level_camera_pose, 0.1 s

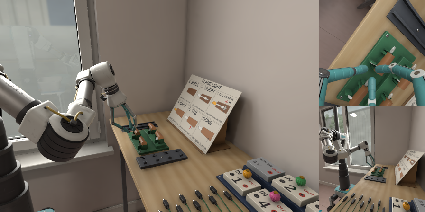R -132 421 892, 30 93 20, 82 -36 44, 16, tips 0 -15 200, 12 7 199, -13 8 200. Base. Camera 492, 0 33 95, 100 0 0
R467605473530593520582464544016t500500500i500500500m500500500 B500500500

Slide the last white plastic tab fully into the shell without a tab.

R467607470537591518583459539016i501500500
